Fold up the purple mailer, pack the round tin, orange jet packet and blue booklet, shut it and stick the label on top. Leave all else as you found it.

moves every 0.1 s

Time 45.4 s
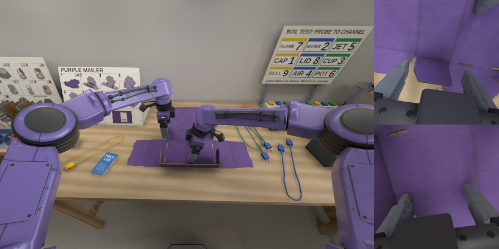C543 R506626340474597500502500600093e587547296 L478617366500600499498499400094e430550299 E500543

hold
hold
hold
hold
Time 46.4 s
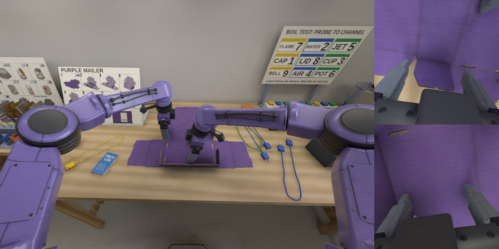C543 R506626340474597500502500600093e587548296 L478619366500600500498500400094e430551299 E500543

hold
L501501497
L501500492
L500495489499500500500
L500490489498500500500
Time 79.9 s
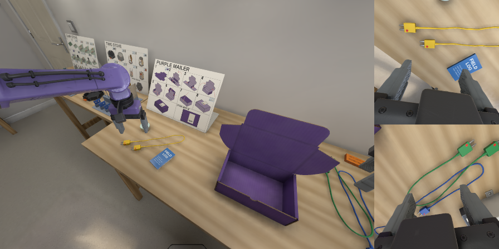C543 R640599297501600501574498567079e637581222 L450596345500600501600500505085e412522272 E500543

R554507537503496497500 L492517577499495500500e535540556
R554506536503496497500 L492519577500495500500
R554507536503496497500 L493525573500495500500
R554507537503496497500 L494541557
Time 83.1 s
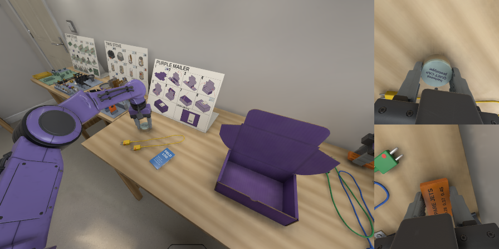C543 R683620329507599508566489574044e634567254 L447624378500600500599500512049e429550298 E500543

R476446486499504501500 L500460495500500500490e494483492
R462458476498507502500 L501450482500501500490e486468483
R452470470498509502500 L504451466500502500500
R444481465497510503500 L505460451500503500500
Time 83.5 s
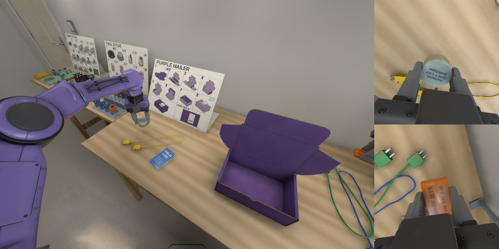C543 R672608322506600507571491570044e636568244 L447611372500600500599500510049e426543294 E500543

R440485464497510503490 L507468441500504500500
R439487464497510503490e503526465 L507474436499504499500
R439488464497510503490e501522468 L508477434499504499500e471463455
R439488464497511503500 L508478433499505500500e472469455
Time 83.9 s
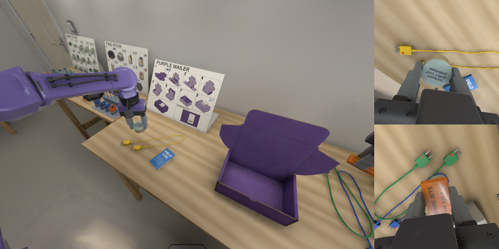C543 R654604312504600504578494562043e638577233 L450602354500600501600500506049e417528281 E500543

R439489463497511504500 L508478433499505500500
R439488463497511504500 L508477433499505500500
R442489464497510504500 L507479436499504500500
R457492473497508503500 L505485452
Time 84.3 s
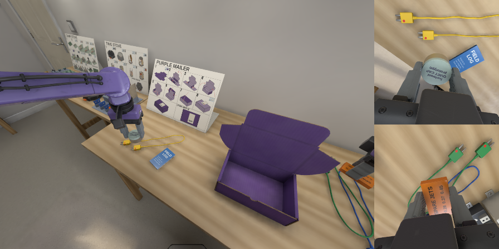C543 R636600301501600502585498553043e637581225 L452595334500600501600500501049e409520267 E500543

R474496484 L503492471
R489499494498502501500
hold
R499501500
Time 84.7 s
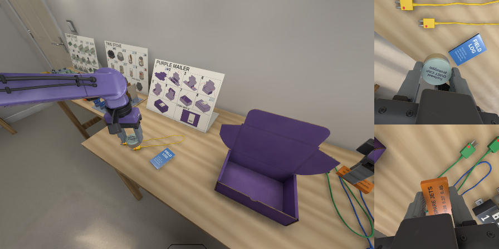C543 R632600298500600500586500551043e637580222 L453594329500600500600500501049e408518262 E500543

hold
hold
hold
hold
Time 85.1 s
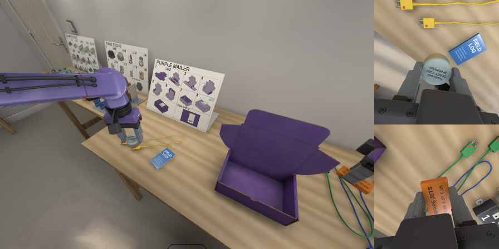C543 R632599298500600500586500551043e637580222 L453594329500600500600500501049e408518262 E500543

R500499500
hold
hold
hold
hold
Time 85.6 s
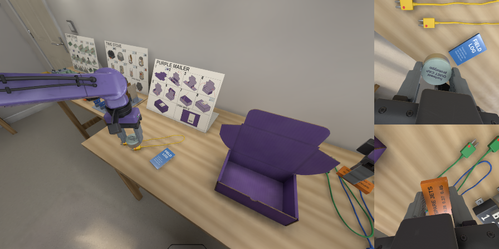C543 R632599298500600500586500551043e637580222 L453594329500600500600500501049e408518262 E500543

B500500499
B498500492
B495500479
R500500498 B491500462
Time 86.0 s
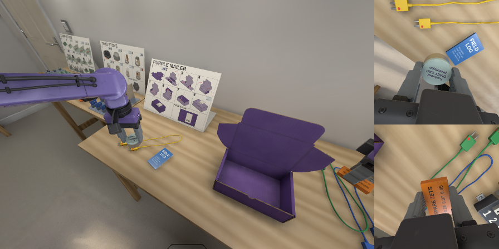C543 R632599298500600500586500551043e637580224 L453594329500600500600500501049e408518260 E500543

R501500497 L502498499500501500500 B488501447
R502500497 B485501435
B484501427
B482501423
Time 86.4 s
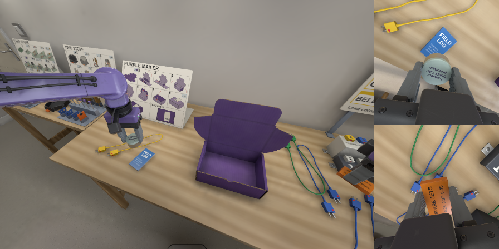C543 R632599298500600500586500551043e636580226 L453594329500600500600500500049e406518260 E500543

R500499499 L500500500 B482501421
B482501424
B484501430
B486501441
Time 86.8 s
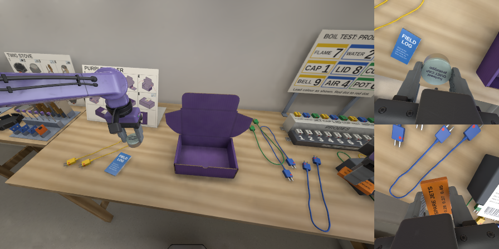C543 R632599297500600500586500551043e636580226 L453594330500600500600500500049e407518261 E500543

B490501454
R498500501 B493500469
R498500502 L498500500 B497500486
R498500503 L497500500
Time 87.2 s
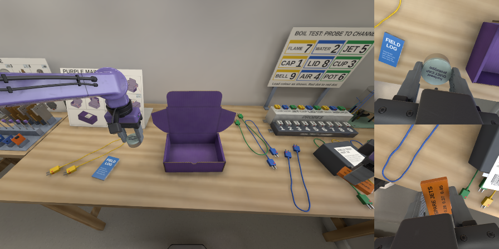C543 R632599298500600500586500551043e637580222 L453594330500600500600500500049e408518262 E500543

hold
hold
hold
R500500499
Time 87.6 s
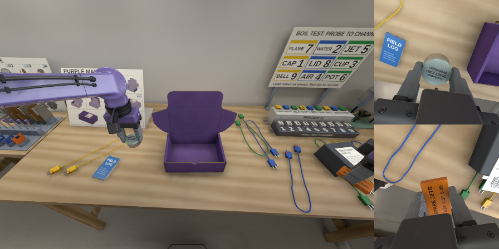C543 R632599298500600500586500551043e637580222 L453594329500600500600500500049e408518262 E500543

hold
hold
L521501499
L543501497
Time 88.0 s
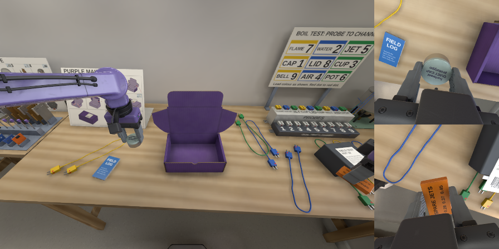C543 R632599298500600500586500551043e637580222 L455594329500600500600500500049e408518262 E500543

L563502496e539491518
L572502495e544492519
L574503495e546495519
L573503494e549496518
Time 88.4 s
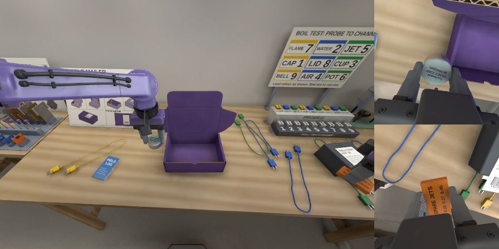C543 R632599298500600500586500551043e637580222 L476595328499600500600501500049e421515267 E500543

L573503494e551499517
L574503494500499499500e552501516
L574504495e553505515
R497500501 L572509495e552508514
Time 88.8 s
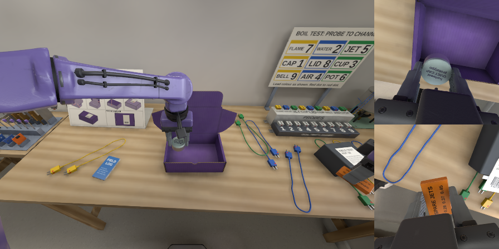C543 R632599298500600500586500551043e637580222 L498596327499600500600501501049e437515273 E500543

R478499508500503500500 L559524496e546513515
R456498516500506500500 L544542496e537517517
R437498523500509500500 L525558498e527519519
R428497526500510500500 L512565500e520520520
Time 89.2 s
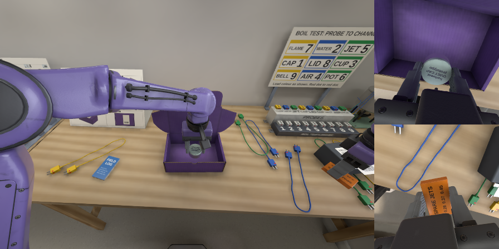C543 R620599302501600500589499545043e637578226 L511608326499600499600501501049e450519278 E500543

R425497527500510500500 L503560500e514519518
R425498526500510501500 L500549500
R425498526500510501500 L500532500
R425498526501511501500 L499517500501500500510
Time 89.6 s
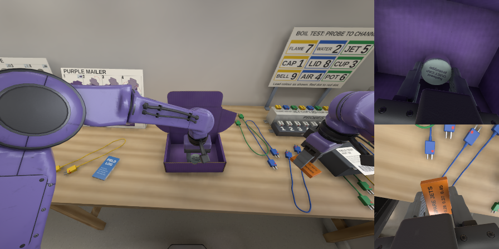C543 R597598310501600499593499535043e637571240 L512623326500600500600500501049e454525283 E500543

R424497527501511501500 L499507500501500500507
R424498527501511501500 L499500500
R424497528500511501500 L499478500500500500500
R424497527500511501500e469474560 L499454500
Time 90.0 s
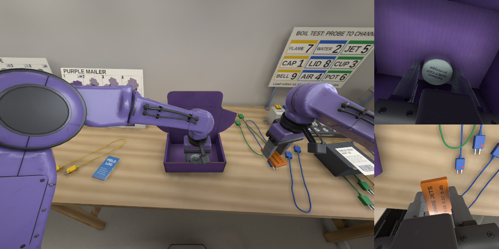C543 R575598318501600499597499524043e632562257 L512621325500600500600500501056e454524282 E500543

R424497527501510501500e463476559 L494435500
R423497526501510501500e458479557 L486429499500500500505
R424498527501510501500e453479554 L468440498500502500500
R424498527501511501500e448480551 L450456497499505500506
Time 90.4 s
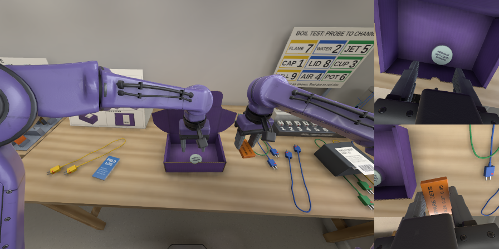C543 R552597326501600499599499514043e620554275 L507601325500600501600500500066e448518276 E500543

R424499527501511501500e444482547 L434476496499507500500
R425504526501511501500e442487543 L425491496499507500505
R437521522501509501500e451500536 L421499495499507500500
R453541517e465514529 L420503495500507501504
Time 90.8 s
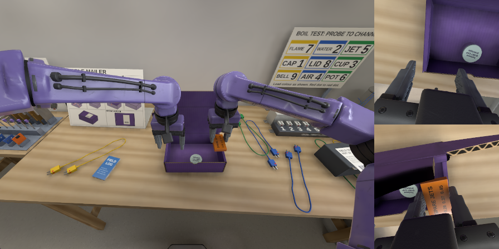C543 R531599334501600499600499503043e604549288 L486597324501600500600499493075e431514270 E500543

R473560510501504501500e482527521 L421504495500507501500e437507479
R487570505e493534515 L422505495500507501505e439511477
R495567502e499533510 L421505495499507501500e440516475
R499557501e501529506 L420505495499508501505e443519473
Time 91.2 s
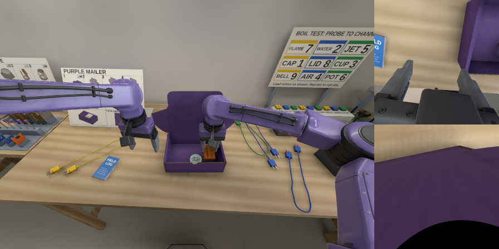C543 R526619336500600500600500501043e598558294 L462598323501600501599499486085e411517263 E500543

R500538500 L420505495499508501500e446522471
R500521500500500500510 L420505494500508501505e448525469
R500509499500500500507 L421506494499507501500e447534470
L422509494499507501500e443548473
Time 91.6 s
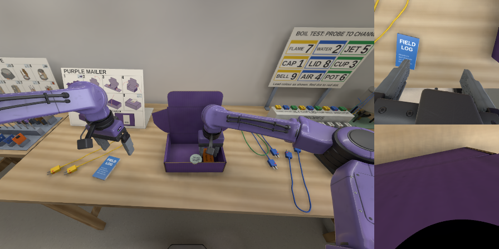C543 R526626336500600500600500501050e599563295 L438599322501600501597499478090e394524254 E500543

L430523496499506501500e444563480
L441539496500505501500e450571487
L460557497e464563495
L478565498e478547502
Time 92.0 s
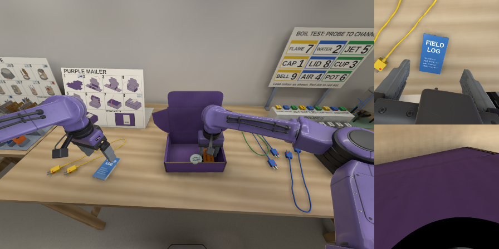C543 R526626336500600500600500501050e599563295 L421610321501600500596499473090e379543249 E500543

L491552499e490528505
L497533499
R501500500 L499514499
hold
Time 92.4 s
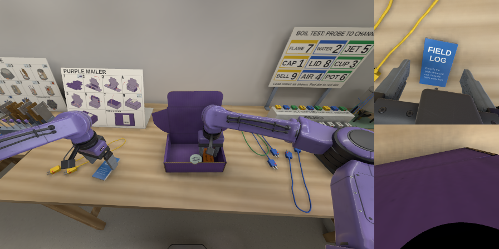C543 R526626336500600500600500501050e599563295 L419621320500600500596500473090e376550250 E500543

hold
hold
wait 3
R501500501
hold
